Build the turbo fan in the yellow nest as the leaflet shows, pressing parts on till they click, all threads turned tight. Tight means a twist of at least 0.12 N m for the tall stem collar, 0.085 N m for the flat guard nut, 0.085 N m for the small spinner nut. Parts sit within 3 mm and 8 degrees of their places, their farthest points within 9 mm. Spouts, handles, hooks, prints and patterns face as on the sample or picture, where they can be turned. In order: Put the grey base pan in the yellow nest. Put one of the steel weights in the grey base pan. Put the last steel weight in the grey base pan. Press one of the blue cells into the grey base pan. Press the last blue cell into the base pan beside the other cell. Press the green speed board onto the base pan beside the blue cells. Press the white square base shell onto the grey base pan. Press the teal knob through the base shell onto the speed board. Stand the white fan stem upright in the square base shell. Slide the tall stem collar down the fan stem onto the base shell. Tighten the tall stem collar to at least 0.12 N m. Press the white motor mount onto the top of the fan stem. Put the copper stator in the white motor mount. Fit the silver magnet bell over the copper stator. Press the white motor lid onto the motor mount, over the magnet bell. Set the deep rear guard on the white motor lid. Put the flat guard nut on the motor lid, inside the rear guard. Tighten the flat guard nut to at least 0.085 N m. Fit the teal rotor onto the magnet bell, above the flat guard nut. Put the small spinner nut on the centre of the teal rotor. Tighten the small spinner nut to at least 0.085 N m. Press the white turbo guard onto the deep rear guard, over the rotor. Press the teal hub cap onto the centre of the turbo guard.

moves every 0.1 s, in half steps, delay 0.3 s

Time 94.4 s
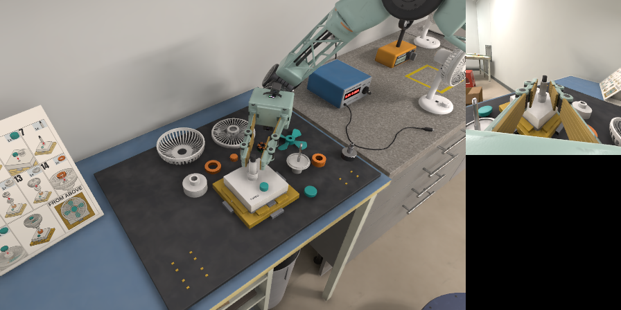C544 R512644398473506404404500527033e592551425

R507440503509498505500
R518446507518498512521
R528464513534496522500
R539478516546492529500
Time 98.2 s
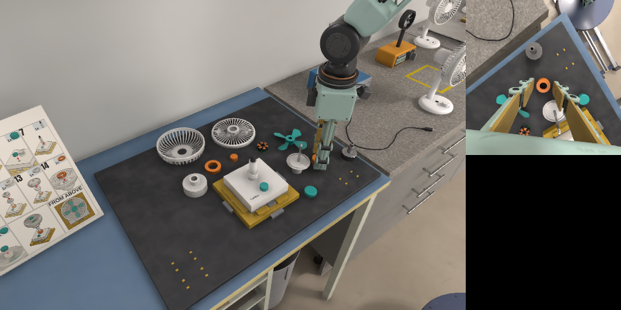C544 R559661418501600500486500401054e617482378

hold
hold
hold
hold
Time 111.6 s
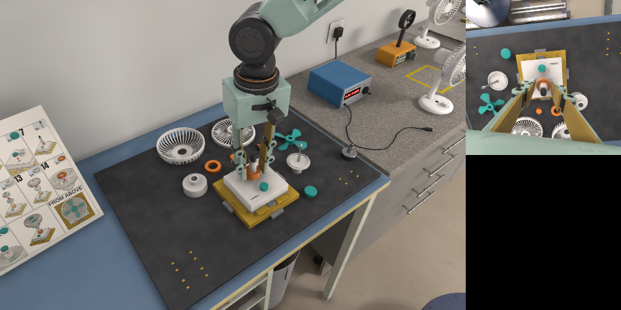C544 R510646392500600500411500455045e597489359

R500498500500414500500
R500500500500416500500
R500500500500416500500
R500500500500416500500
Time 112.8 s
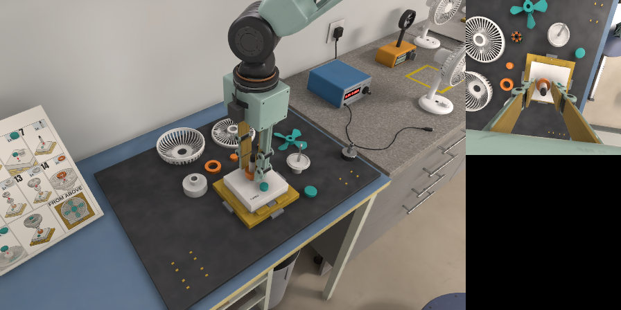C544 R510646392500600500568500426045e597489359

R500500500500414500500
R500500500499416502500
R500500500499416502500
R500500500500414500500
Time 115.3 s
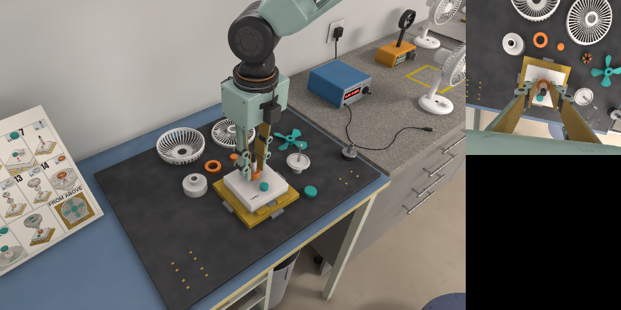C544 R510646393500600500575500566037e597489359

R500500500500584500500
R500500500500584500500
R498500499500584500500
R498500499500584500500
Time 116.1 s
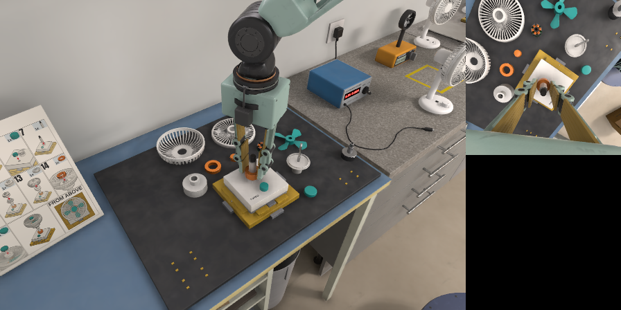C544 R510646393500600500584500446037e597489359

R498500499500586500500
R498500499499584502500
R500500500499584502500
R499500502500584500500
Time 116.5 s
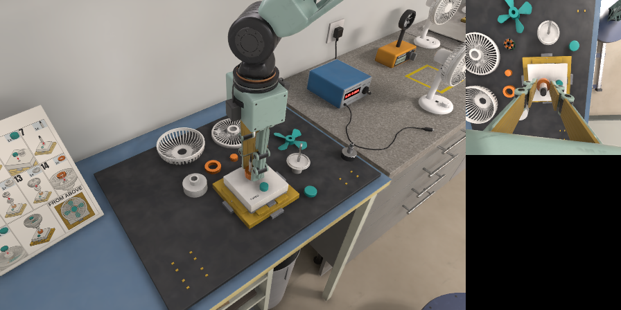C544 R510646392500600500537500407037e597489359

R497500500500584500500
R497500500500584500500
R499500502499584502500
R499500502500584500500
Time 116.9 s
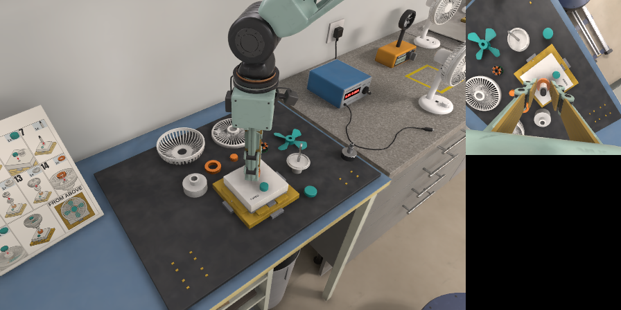C544 R510646392500600500477500403037e597489359

R499500502500584500500
R497500500500584500500
R499500502500584503500
R499500502500586500500
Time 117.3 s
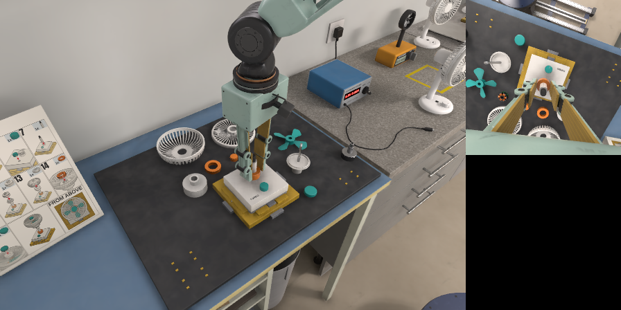C544 R510646392501600500426500433037e597489359

R499500502500584500500
R499500502500584500500
R500500500502584501500
R499500502500584500500
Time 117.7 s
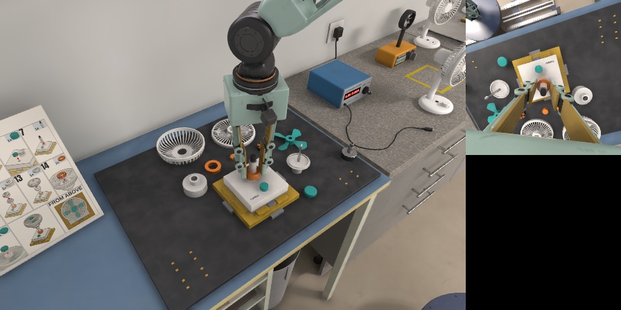C544 R510646392501600500401501489037e597489359

R500500500500584500500
R499500502500584500500
R500500500502584501500
R500500500500584500500
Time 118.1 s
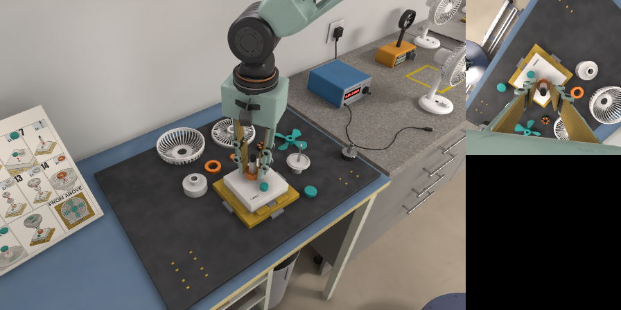C544 R510646392500600499412500548037e597489360

R500500500500584500500
R502500501500584500500
R502498501500584500500
R500498500501574498500
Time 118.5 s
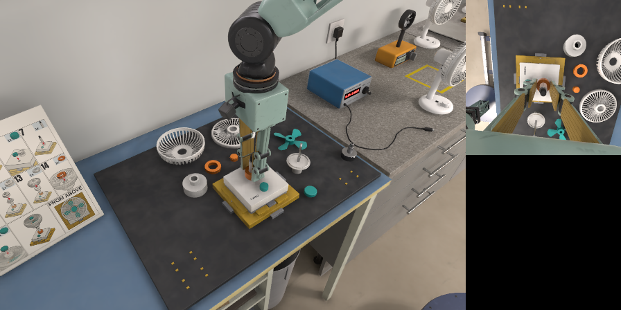C544 R510646392500600499455500590037e597489360

R500498500501544498500
hold
hold
R500498500500500500510
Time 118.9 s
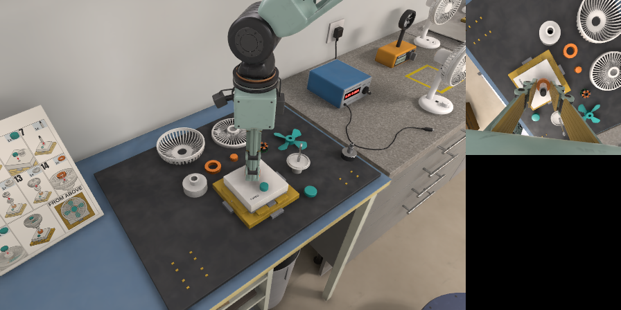C544 R510646392500600500505500600037e597489360

R500498500500500500508
hold
hold
hold
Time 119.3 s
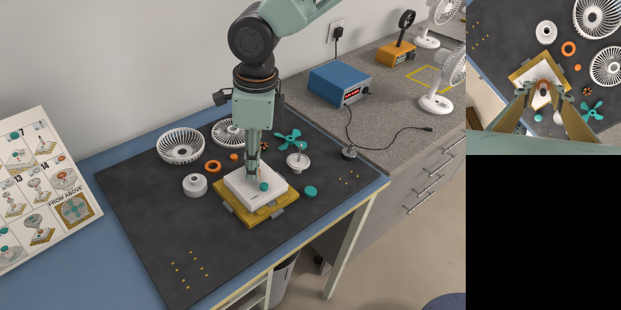C544 R510646392500600499512501599037e597489360

hold
R500500500500466500500
R500500500500430500500
R500500500500414500500
R500502500500414500500
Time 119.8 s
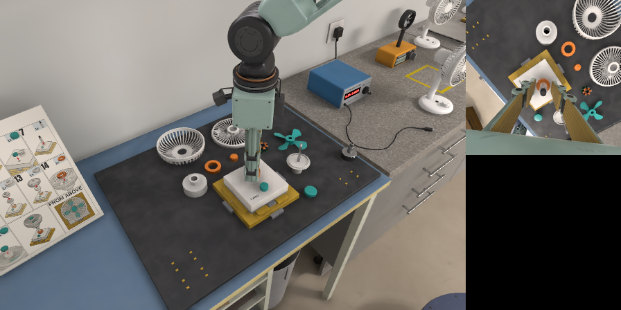C544 R510646392500600500512500599045e597489360

R500502500500416500500
R500500500500416500500
R500498500500416500500
R500500500500414500500
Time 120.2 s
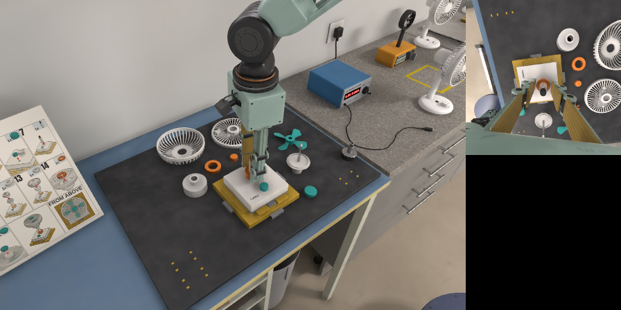C544 R510646392500600500458500591045e597489359

R500500500500414500500
R500500500500414500500
R500500500500416500500
R500500500500416500500
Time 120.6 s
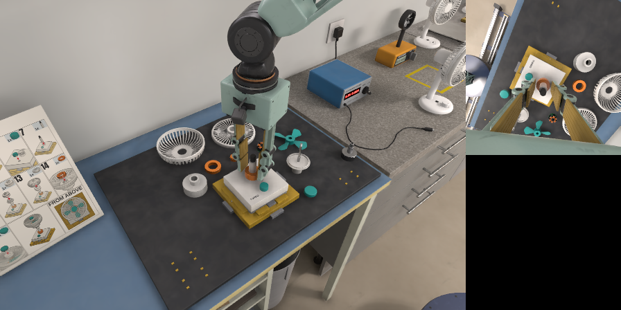C544 R510646392500600500413500550045e597489359

R500500500500416500500
R500500500500416500500
R500500500500414500500
R500500500500416500500
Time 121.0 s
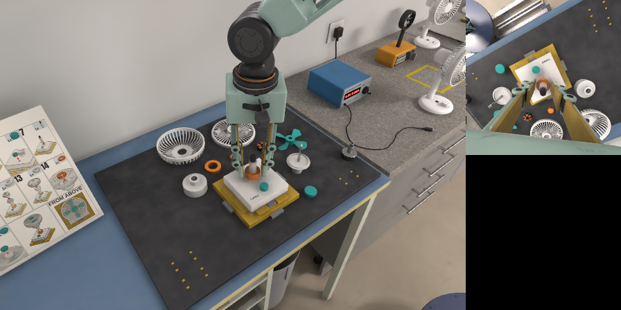C544 R510646392500600500400500498045e597489359

R500500500500416500500
R500500500500416500500
R500500500500414500500
R500500500500416500500
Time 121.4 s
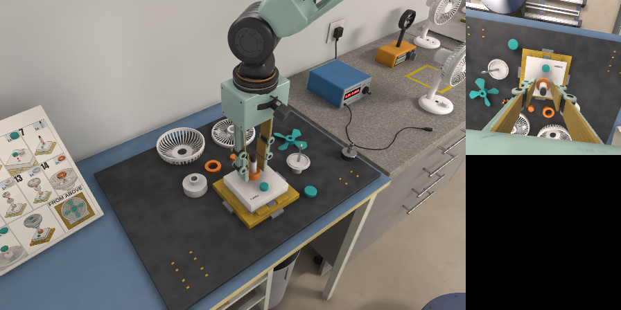C544 R510646392500600500420500441045e597489359

R500500500500414500500
R500500500500416500500
R500500500500416500500
R500500500500416500500
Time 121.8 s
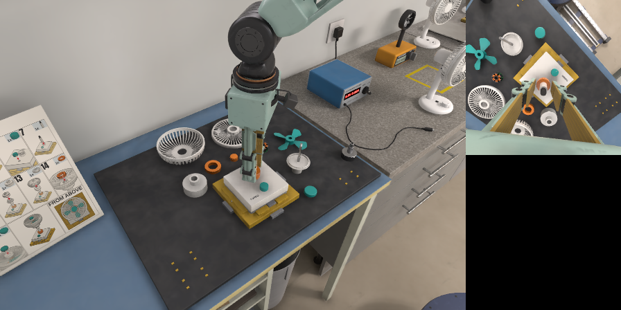C544 R510646392500600500476500403045e597489359

R500500500500414500500
R500500500500414500500
R500500500500416500500
R500500500500416500500
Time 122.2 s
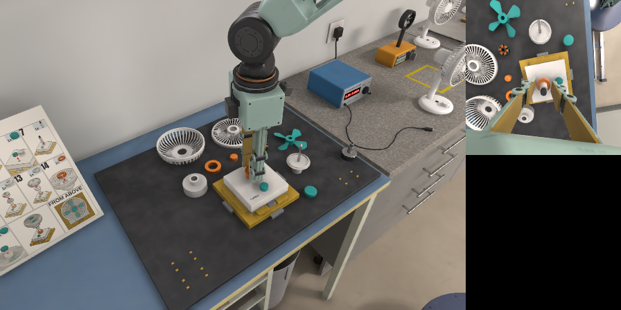C544 R510646392500600500536500407045e597489359

R500500500500416500500
R500500500500416500500
R500500500500414500500
R500500500500414500500
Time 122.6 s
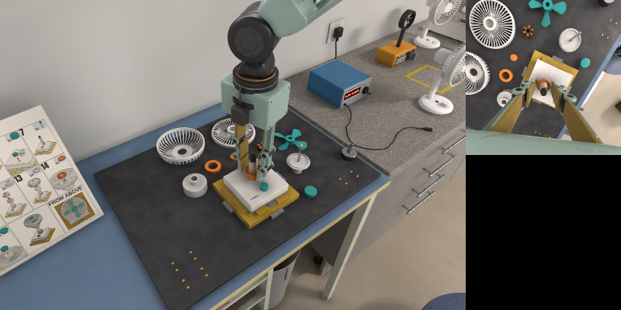C544 R510646392500600500584500445045e597489360

R500500500500416500500
R500500500500416500500
R500500500500414500500
R500500500500414500500
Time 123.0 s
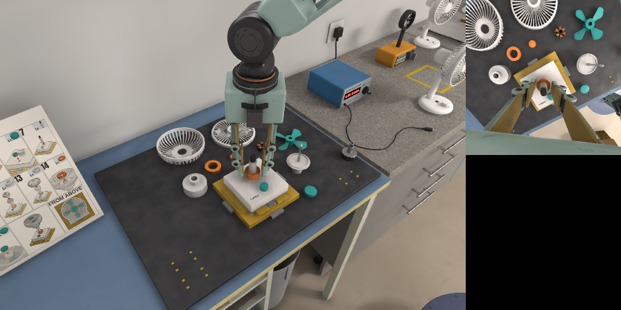C544 R510646392500600500600500504045e597489359

R500500500500416500500
R500500500499434502500
R500500500499466502500
R502500501500492500500
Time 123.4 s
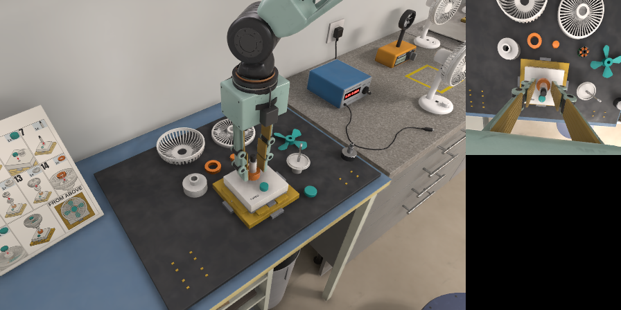C544 R510646392500600500584500555045e597489359

hold
hold
R500500500500500500488
hold
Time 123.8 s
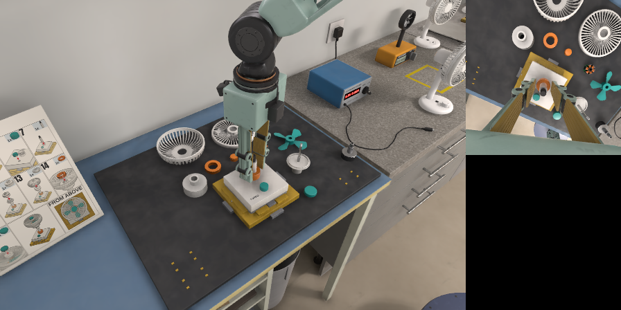C544 R510646393500600500557500582045e597489360

hold
hold
hold
hold
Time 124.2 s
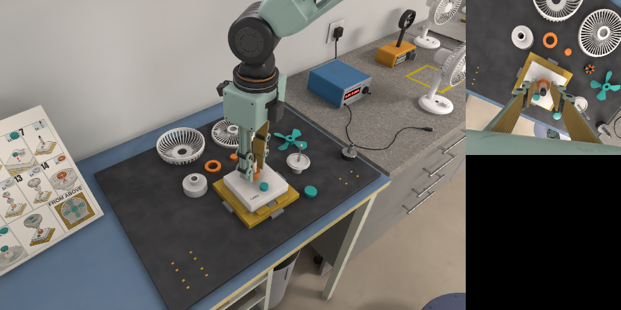C544 R510646393500600500557500582037e597489359

R500500500500534500500
R500500500500568500500
R500500500500584500500
R500500500500586500500
R500500500500584500500
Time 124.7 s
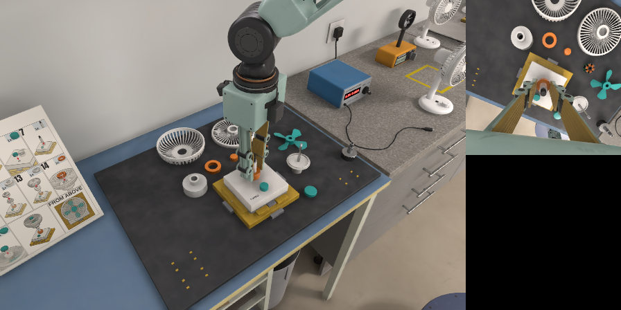C544 R510646392500600500564500577036e597489359

R500500500500584500500
R500500500500584500500
R500500500500584500500
R500500500500584500500
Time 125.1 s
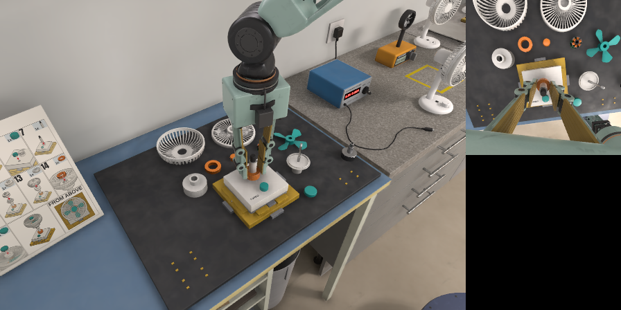C544 R510646393500600500597500526036e597489359

R500500500500584500500
R500500500500584500500
R498500499500584500500
R498500499500584500500
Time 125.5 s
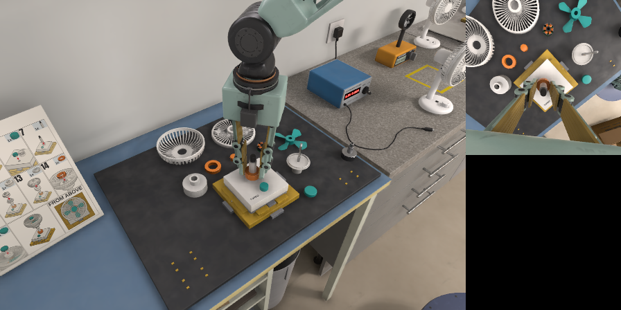C544 R510646393500600500596500473036e597489360

R500500500500584500500
R500500500500584500500
R500502500500584500500
R498502499500584500500
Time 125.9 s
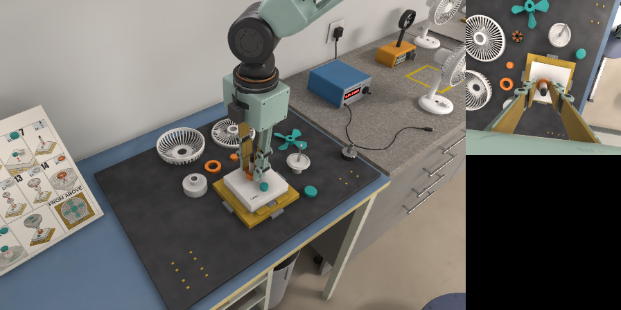C544 R510646392500600500557500418036e597489359

R500502500500584500500
R500502500500584500500
R500502500500584500500
R499502502500584500500
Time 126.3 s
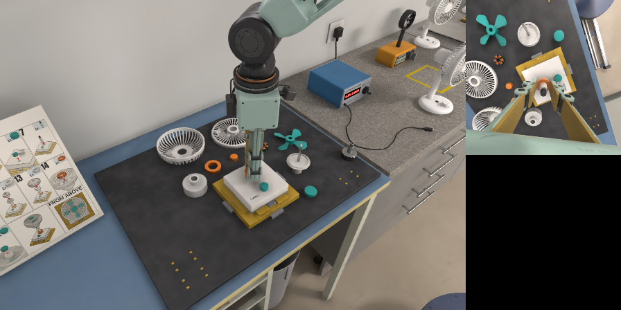C544 R510646392500600500500500400036e597489360

R499502502500584500500
R500502500500584500500
R500502500500584500500
R500502500500584500500
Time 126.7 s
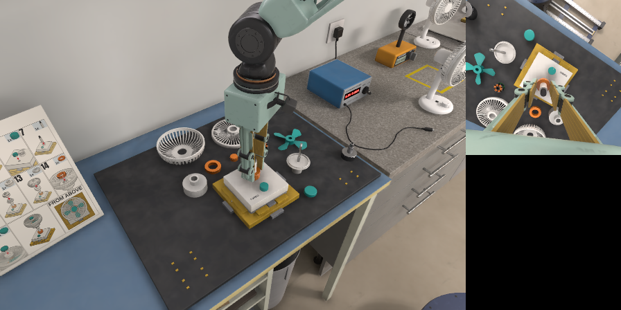C544 R510646392500600500442500418036e597489360

R499502502500584500500
R499502502500584500500
R499502502500584500500
R500502500500586500500
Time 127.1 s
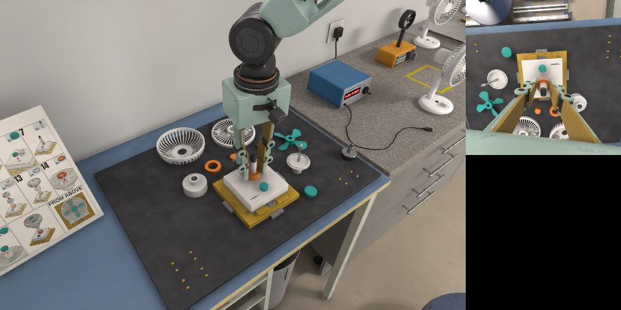C544 R510646392500600500406500466036e597489359

R500502500500586500500
R500502500500588500500
R500502500500588500500
R500502500500588500500
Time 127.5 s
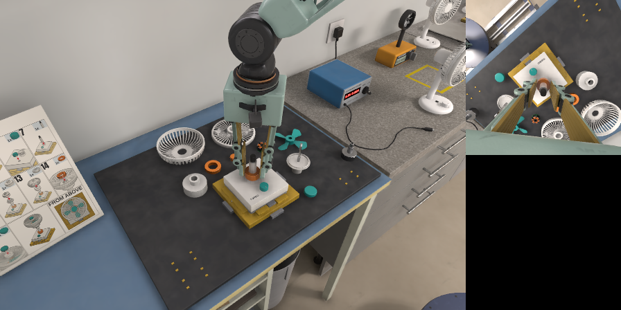C544 R510646392500600500402500518037e597489359

R500502500500588500500
R500502500500590500500
R500502500500588500500
R500500500500586500500
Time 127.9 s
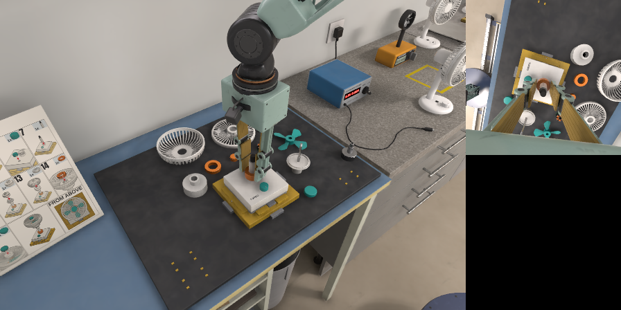C544 R510647392500600500429500570038e597490359

R500500500500578500500
R500500500500548500500
R500500500500518500500
hold
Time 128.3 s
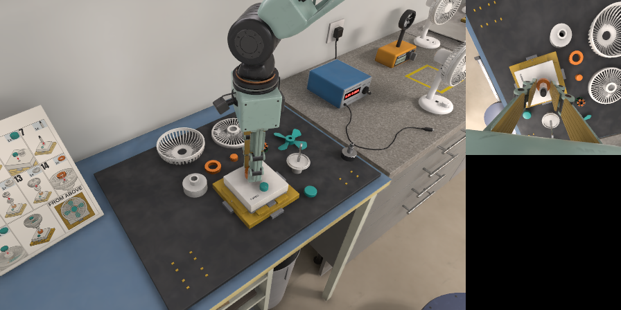C544 R510647392500600500482500598038e597490360

hold
R500500500500504500510
R500500500500504500509
hold
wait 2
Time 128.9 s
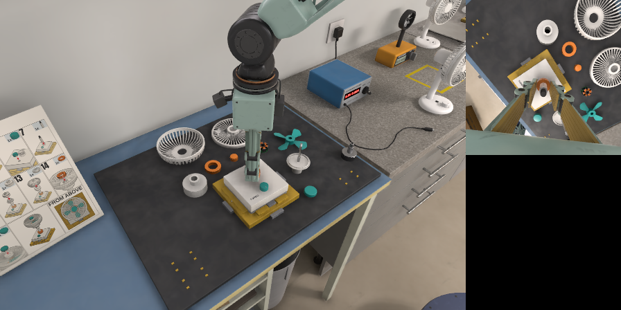C544 R510647392500600500510500599036e597490359

hold
hold
hold
R500500500500464500500
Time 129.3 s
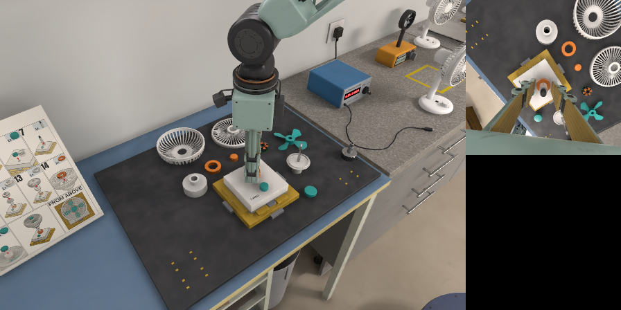C544 R510647392500600500512500599046e597490360

R500500500500430500500
R500500500500414500500
R500500500500414500500
R500500500500414500500
R500500500500414500500
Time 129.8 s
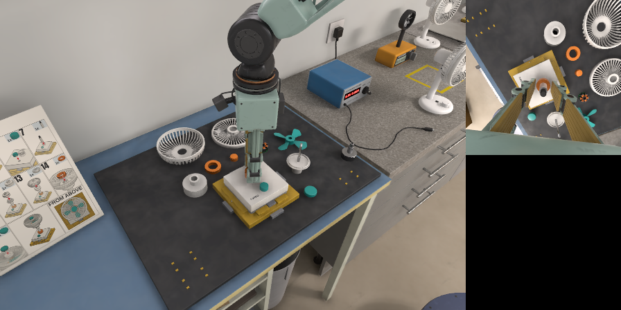C544 R510647392500600500487500599045e597490359

R500500500500414500500
R500500500500414500500
R500500500500414500500
R500500500500414500500
